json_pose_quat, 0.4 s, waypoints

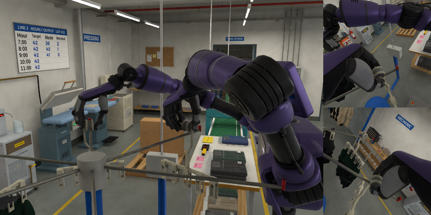R 988 99 1522, 17 11 -98, 85 48 20, 40, tips 26 47 217, 37 115 220, 7 112 219, -22 108 213, -48 112 191. L 484 47 1543, -14 -24 -96, -85 53 -1, 44, tips 26 -45 217, 36 -116 220, 7 -115 220, -22 -109 213, -48 -113 191. Camera 283 1303 1886, 25 -95 -20, -97 -26 0
{"right": {"position": [0.988, 0.099, 1.522], "rotation": [0.044, 0.500, 0.860, 0.091], "gripper": 0.040, "thumb": [0.026, 0.047, 0.217], "index": [0.037, 0.115, 0.220], "middle": [0.007, 0.112, 0.219], "ring": [-0.022, 0.108, 0.213], "little": [-0.048, 0.112, 0.191]}, "left": {"position": [0.484, 0.047, 1.543], "rotation": [0.122, 0.481, -0.865, 0.072], "gripper": 0.044, "thumb": [0.026, -0.045, 0.217], "index": [0.036, -0.116, 0.220], "middle": [0.007, -0.115, 0.220], "ring": [-0.022, -0.109, 0.213], "little": [-0.048, -0.113, 0.191]}}

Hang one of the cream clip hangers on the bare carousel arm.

{"right": {"rotation": [0.043, 0.498, 0.862, 0.088], "gripper": 0.026, "thumb": [0.028, 0.063, 0.213], "index": [0.036, 0.103, 0.216], "middle": [0.007, 0.108, 0.217], "little": [-0.048, 0.113, 0.191]}, "left": {"position": [0.484, 0.048, 1.528], "rotation": [0.122, 0.482, -0.865, 0.073], "gripper": 0.030, "thumb": [0.028, -0.062, 0.214], "index": [0.036, -0.105, 0.217], "middle": [0.007, -0.110, 0.218]}}
